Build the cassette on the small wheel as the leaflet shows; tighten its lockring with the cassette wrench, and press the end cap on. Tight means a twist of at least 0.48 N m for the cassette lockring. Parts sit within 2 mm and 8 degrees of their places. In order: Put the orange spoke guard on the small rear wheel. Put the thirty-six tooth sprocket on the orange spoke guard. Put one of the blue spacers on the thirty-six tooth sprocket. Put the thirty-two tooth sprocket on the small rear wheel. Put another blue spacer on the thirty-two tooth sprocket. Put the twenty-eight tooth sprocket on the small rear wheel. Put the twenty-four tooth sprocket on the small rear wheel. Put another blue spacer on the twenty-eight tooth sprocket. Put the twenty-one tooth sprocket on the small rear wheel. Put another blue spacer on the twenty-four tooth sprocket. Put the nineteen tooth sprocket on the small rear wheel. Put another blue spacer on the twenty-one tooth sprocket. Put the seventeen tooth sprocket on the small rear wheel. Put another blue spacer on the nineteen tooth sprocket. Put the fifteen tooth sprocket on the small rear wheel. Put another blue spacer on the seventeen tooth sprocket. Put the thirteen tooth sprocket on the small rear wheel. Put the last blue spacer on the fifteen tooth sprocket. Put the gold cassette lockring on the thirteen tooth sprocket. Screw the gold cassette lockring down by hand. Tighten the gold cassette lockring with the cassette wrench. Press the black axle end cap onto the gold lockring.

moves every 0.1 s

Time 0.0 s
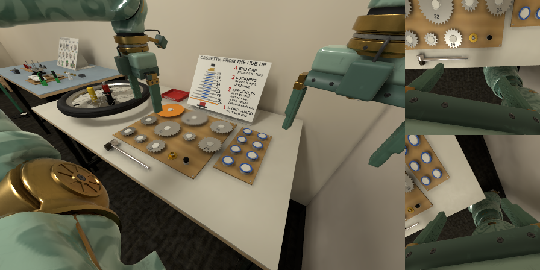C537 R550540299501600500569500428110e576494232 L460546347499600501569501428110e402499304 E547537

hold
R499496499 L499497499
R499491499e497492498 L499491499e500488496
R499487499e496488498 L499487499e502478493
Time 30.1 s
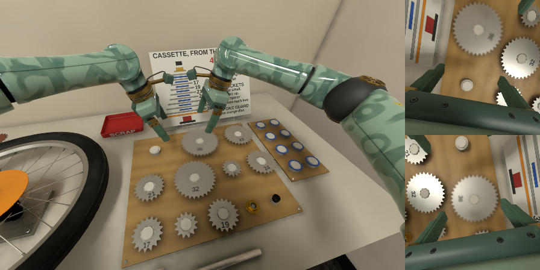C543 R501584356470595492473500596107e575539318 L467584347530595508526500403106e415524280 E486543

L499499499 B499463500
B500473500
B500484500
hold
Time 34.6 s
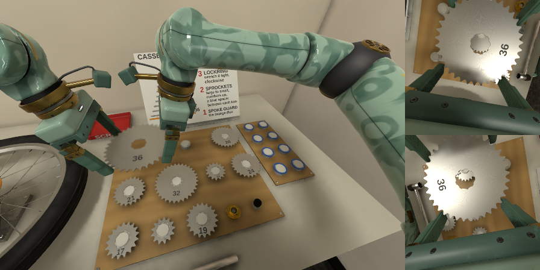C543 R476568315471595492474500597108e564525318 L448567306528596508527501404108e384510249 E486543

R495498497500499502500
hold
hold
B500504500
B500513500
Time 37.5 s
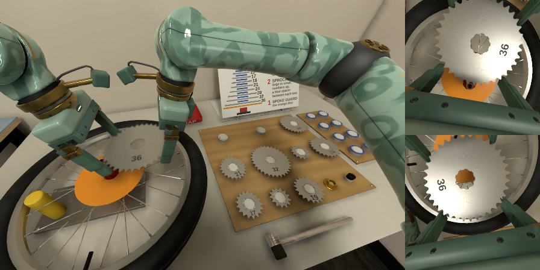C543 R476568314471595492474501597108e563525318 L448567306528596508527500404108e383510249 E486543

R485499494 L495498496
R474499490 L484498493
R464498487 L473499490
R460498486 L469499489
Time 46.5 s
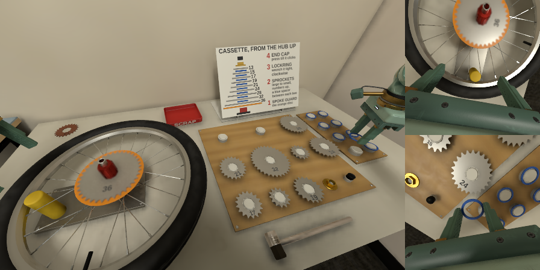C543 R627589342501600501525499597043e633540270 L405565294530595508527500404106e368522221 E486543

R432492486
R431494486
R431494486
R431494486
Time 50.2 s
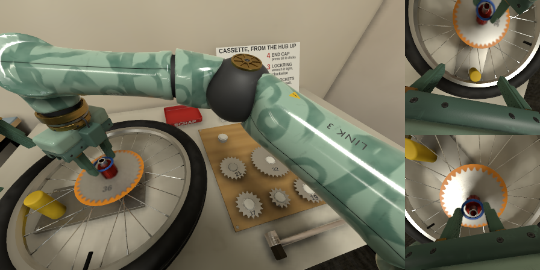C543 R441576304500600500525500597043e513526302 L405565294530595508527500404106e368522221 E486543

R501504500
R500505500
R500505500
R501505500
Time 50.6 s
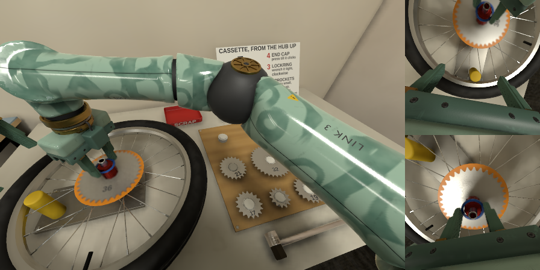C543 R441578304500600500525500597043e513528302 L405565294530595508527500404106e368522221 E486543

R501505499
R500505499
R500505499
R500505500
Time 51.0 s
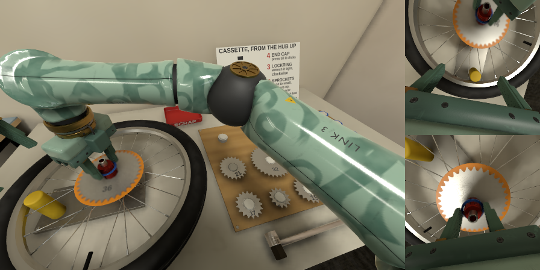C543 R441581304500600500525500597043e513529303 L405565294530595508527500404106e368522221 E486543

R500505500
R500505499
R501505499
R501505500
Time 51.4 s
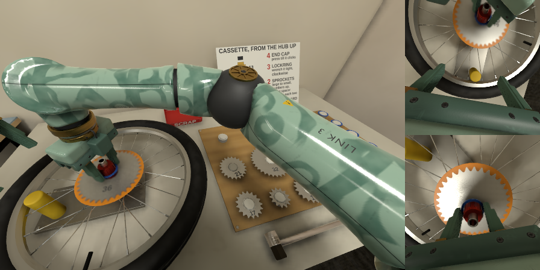C543 R441583304500600500525500597043e513530303 L405565294530595508527500404106e368522221 E486543

R500505500
R500505499
R500505499
hold
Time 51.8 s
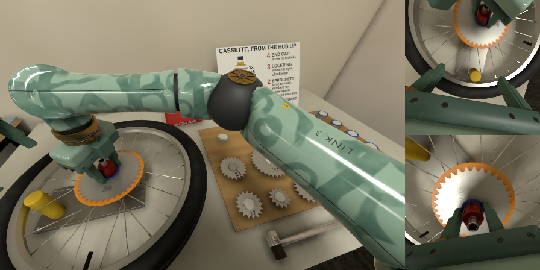C543 R441585304500600500525500597043e513532303 L405565294530595508527500404106e368522221 E486543

hold
hold
R501500500500500500511
hold
hold
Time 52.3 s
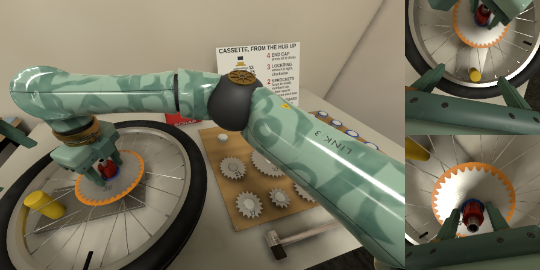C543 R441585304500600500525500597053e513532303 L405565294530595508527500404106e368522221 E486543

hold
R500492500
R500478500
R501464499
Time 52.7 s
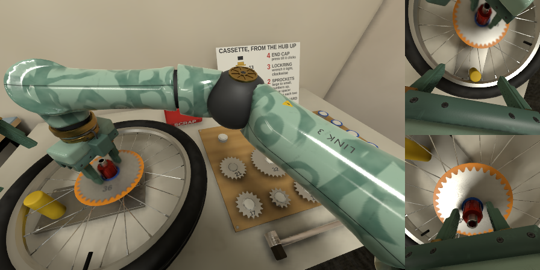C543 R441582304500600500525500597054e513530303 L405565294530595508527500404106e368522221 E486543

R503457499
R514462502500497502507 L508499501
R532474507500493504500 L522500504
R549490511500490506509 L539501508
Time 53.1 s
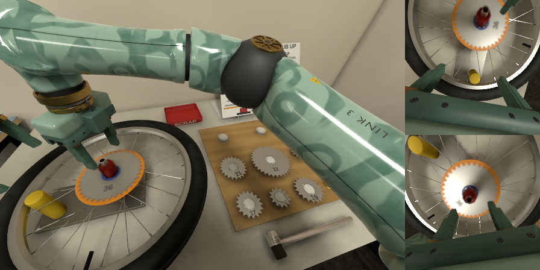C543 R447567306497600500521500598061e521521306 L409565295530595508527500404106e369521223 E486543

R559503513500488508500 L554501511
R563513513500487508510 L561501512e516482535
R563518513500486508500 L565501513e521481540
R562521512500486508509 L565501513501500500497e525481541
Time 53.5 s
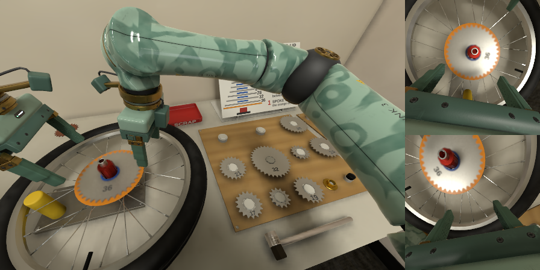C543 R471571311485599499502502600080e550530318 L432565300529595508527499404106e375515237 E486543

R562522512500486508500 L565501513e530482542
R562522512500486507508 L565505513e534486543
R560522512500487507500 L563512512e536491542
R552519510500489506504 L558523512e535499540
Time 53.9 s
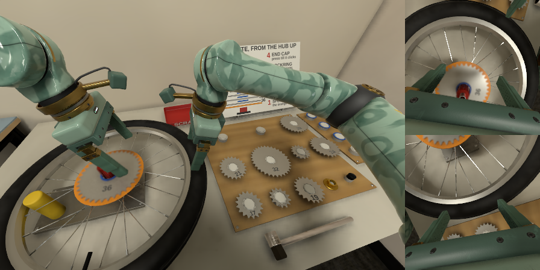C543 R496579316474596495483501598097e580545317 L459568306529595508527500404103e389508255 E486543

R540515507500491505500 L551533510e533509538
R525510504500494503500 L541536508e528514532
L529530506501501499500e521512523
R502500500 L517519503
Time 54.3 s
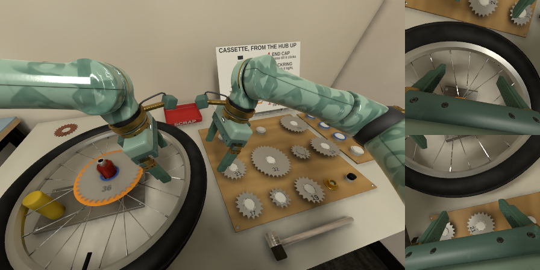C543 R508583319469595492474500596101e593551311 L475580310529595508527499404103e401512269 E486543

L507508501
hold
hold
hold
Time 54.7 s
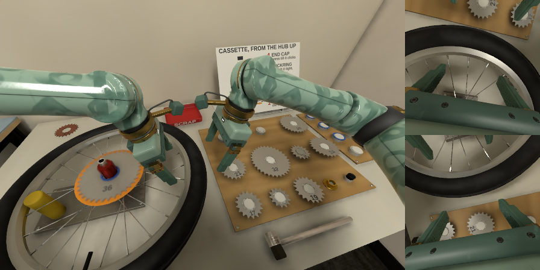C543 R508584319470595492474500596101e593551312 L478584311530595508526500403103e402514270 E486543

hold
hold
B500495500
B500485500
R502500500 B500474500
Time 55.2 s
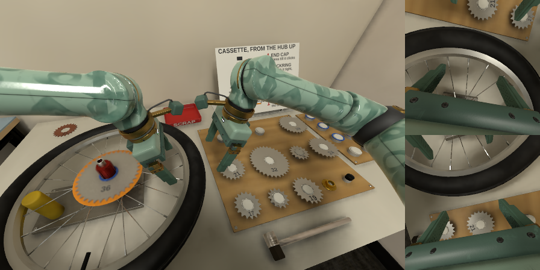C543 R508584319470595492474500596101e594551312 L478584311530595508526500403103e403514271 E486543

B500465500
B500456500
B500448500
B500443500
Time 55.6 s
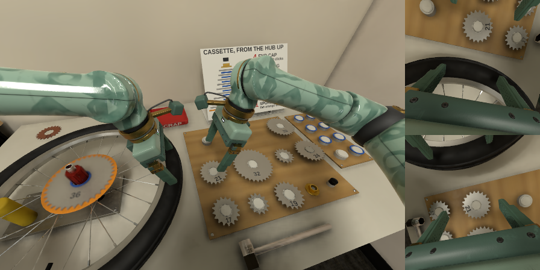C543 R508584319470595492474500596101e593551312 L478584311530595508526500403103e403514270 E486543

B499440500
B499438500
L500499499 B500439500
B500442500
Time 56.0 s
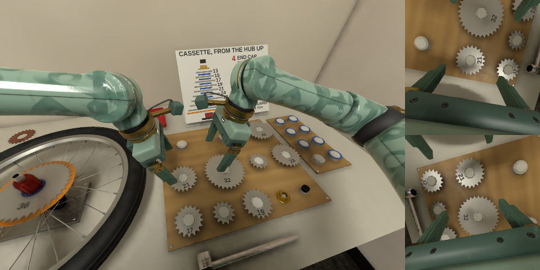C543 R508584319470595492474500596101e593551312 L478584311530595508526500403103e402514270 E486543

B500447500
B500454500
B500462500
B500472500
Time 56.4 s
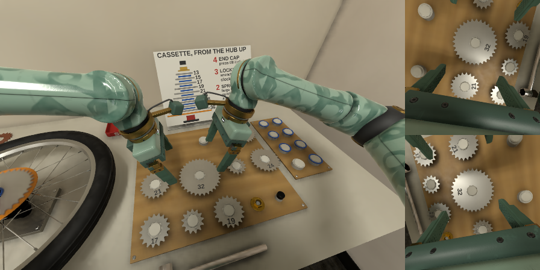C543 R508584319470595492474500596101e593551312 L478584311530595508526500403103e402513270 E486543

B500483500
hold
hold
hold
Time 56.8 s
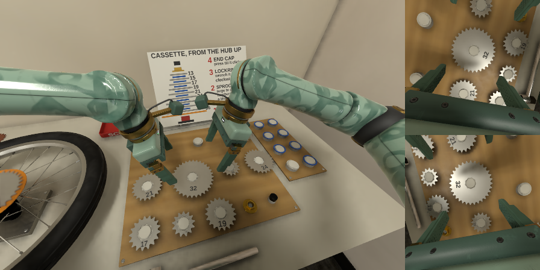C543 R508584319470595492474500596101e593551312 L478584311530595508526500403103e402513270 E486543

hold
R501516498500503500500 L500515501500503500500
R499532497500506500500 L497531503500506500500
R499544496500508500500 L496542504500508500500
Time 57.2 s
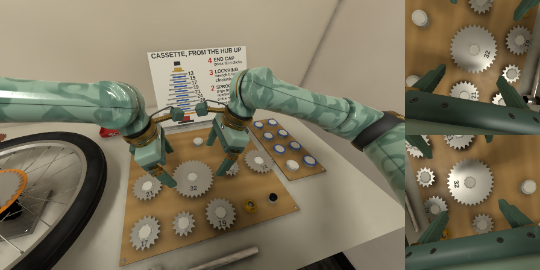C543 R508591318470595493478500597101e594555311 L478590312530595507522500402103e402518272 E486543

R500545496500508500500 L497542504500509500500
R500538496500506500500 L498535502500506500500
R500527498 L499526501
R499519499 L501518501
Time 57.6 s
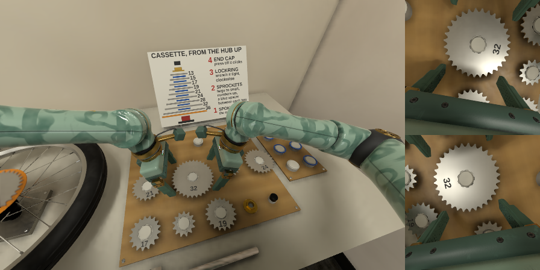C543 R508606317469595495486500599101e595565307 L476605313530595504514500401103e402529275 E486543

R497515499 L503514500
R494508499500501500500 L506507500
R492502499 L508502500e507498504
R491499498 L509499501
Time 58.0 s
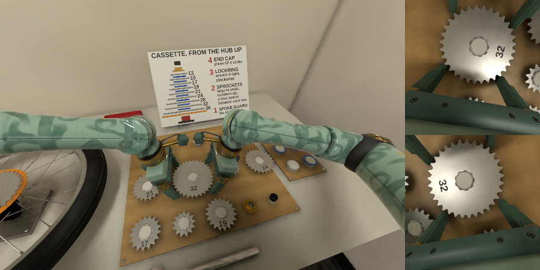C543 R506611317469595495486500599101e593567307 L479609313530595504514500401103e404531277 E486543

R491499498 L509499501
L507499499500500499497
hold
R495499499
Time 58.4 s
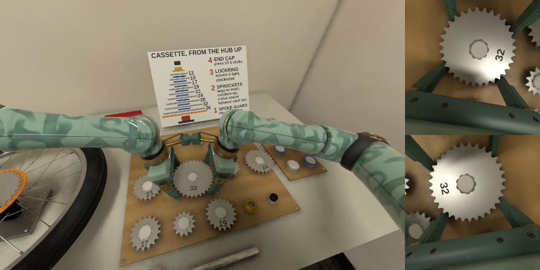C543 R505611317471595495486500599102e591567308 L480609314529596504514500401104e406530277 E486543

hold
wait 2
R495492499 L506492499
R495485499 L506485499
R496477498 L506477499
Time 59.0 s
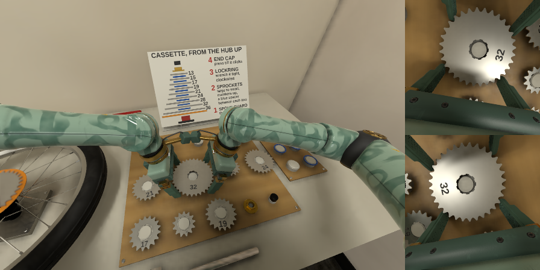C543 R505608317471596495486500599102e591565309 L480606314529596504514500401103e405529277 E486543

R495472497 L505472499
R489467497500500502500 L500467498
R482464496500499502500 L493464497500499498500
R475464495500497502500 L485464495500497498500
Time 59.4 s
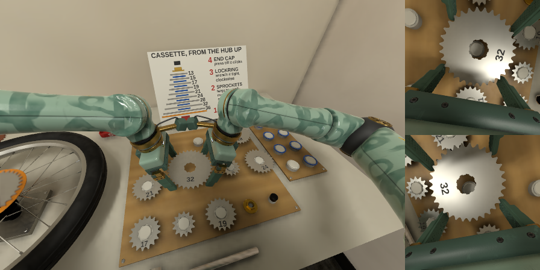C543 R502596316471596496486500599102e588557312 L477594313529596505514501401103e402522273 E486543

R470467494500496502500 L480467494500496498500
R466469494499496502500e466485513 L477469493500496498500e480483479
R465470493499496502500e464485511 L475470493499496498500e480484477
R465470493499496502500 L475470494500496498500
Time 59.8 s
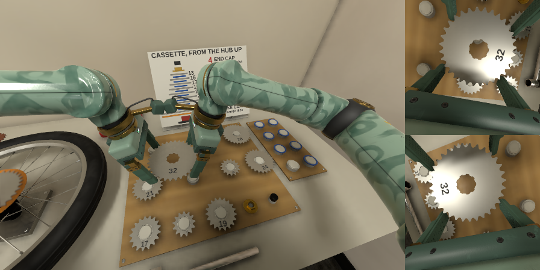C543 R491583315471595494481500598102e576550317 L466582310529596506519500402103e394515264 E486543

R465471493500496502500 L475471494500496498500
R466472493500496502500 L476472494500496499500
R467474493499496502500 L478473494500496499500
R473478493499496502500 L483477495500496498500
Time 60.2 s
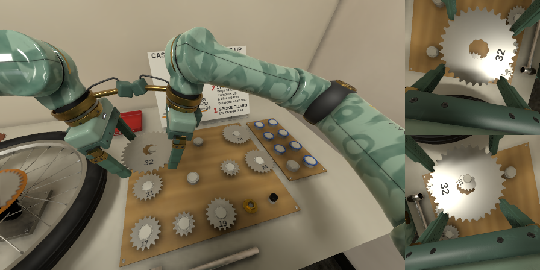C543 R478572314471596493476500597102e563541320 L454571308528596507524500403103e387511254 E486543

R479483494 L488482497
R486490495500498502500 L496490499
L502495500
L505498500
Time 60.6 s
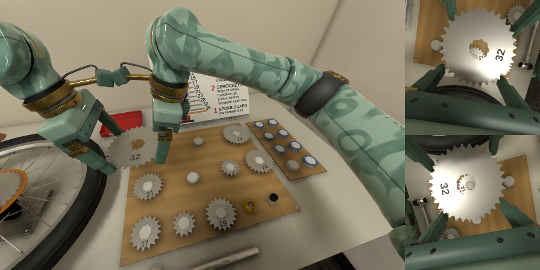C543 R474568313471596493475500597102e558538320 L449566307528596508526500403103e384510250 E486543

hold
hold
B500505500
B500515500
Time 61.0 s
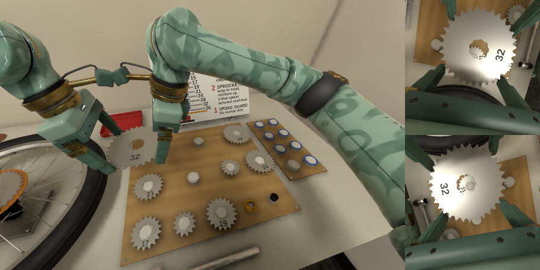C543 R473568313471595493475500597102e558538320 L449566306528596508526500403103e384510250 E486543

B500526500
B500536500
B501544500
B501552500
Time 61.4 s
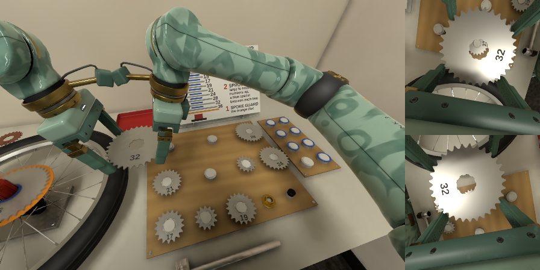C543 R473568313471595493475500597102e560538320 L449566307528596508526500403103e386510251 E486543

B500557500
B500561499
B501562500
B501561500
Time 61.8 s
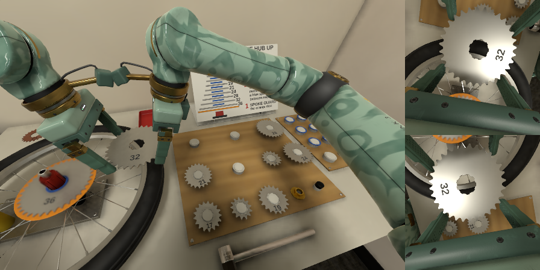C543 R473568313471595493475500597102e561538320 L449566307528596508526500403103e387510251 E486543

B501558500
B500554500
B500547500
B500538500
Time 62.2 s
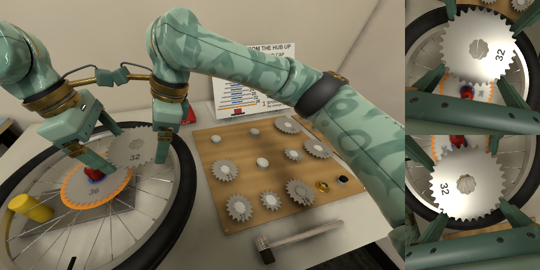C543 R474568313471596493475500597102e560538320 L449566307529596508526500403103e387510251 E486543

B500528500
B500517500
hold
hold
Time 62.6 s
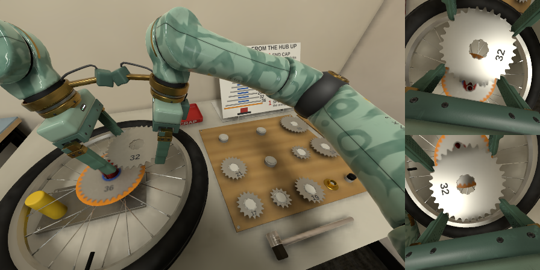C543 R474568313471596493475500597102e558538320 L449566307529596508526500403103e384510250 E486543

hold
hold
hold
hold
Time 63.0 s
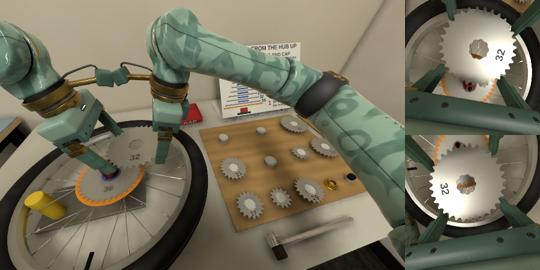C543 R473568313471595493475500597102e558538320 L449566307528596508526500403103e384510250 E486543

hold
R484499493 L494498497500499498500
R472499489499498501500 L481498493
R461499485499497501500 L470499489500498498500
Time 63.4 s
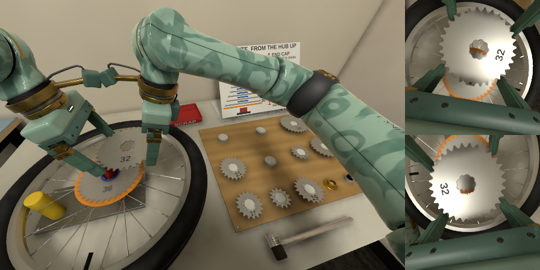C543 R467568312472596492474500597103e553537319 L443566305529596508527500404103e381511247 E486543

R458499484 L467499488501498498500
R462501486500497502500 L471501490501498499500
R469504488 L478504492
R479509491499498502500 L488509495
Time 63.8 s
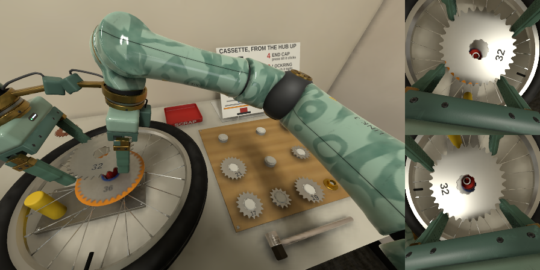C543 R455569308472596492472499596103e540536317 L431567301528596509528501404103e375516237 E486543

R487513493 L496512497500499498500
R492515495 L502514499
R495515495 L504515500
R496514495 L505514500
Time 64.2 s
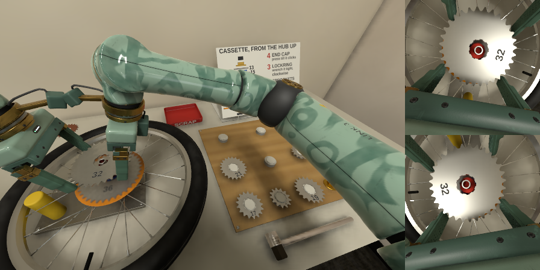C543 R453576307472596492471500596103e538540316 L429574300528596509529500404103e373520236 E486543

R496513495 L505512500e500503502
R496510496e498514499 L506509500
R496508496 L506507500
R496508496 L505507501
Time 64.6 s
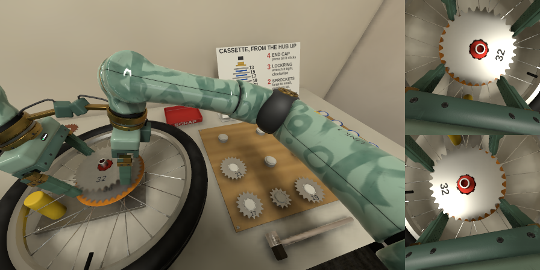C543 R453580307472596492471500596103e538545316 L429578300528596509529500404103e372521236 E486543

R496508496 L505508500
R496511495 L506510500
R496512496 L506512500
R496508496 L506508501
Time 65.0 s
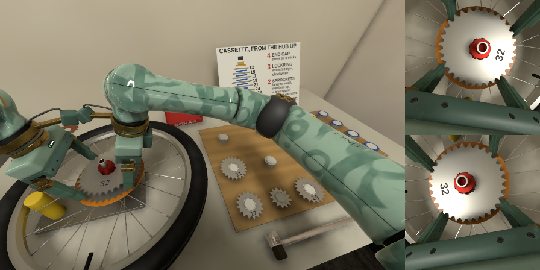C543 R453585307472596492471500596103e538548316 L429584300528596509529500404103e372523236 E486543

hold
hold
hold
R499499496 L503499499
R501499497 L500498499
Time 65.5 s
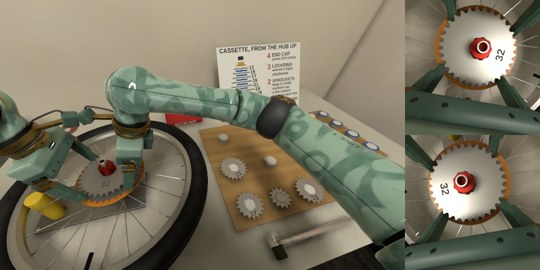C543 R453585307471595492471500596103e539549316 L429584299529595509529500404103e372524236 E486543

R502499498 L499499499
R503499498500499501503 L498499499500500499503
R504499499500499501503 L497499498
R505497500 L495496497
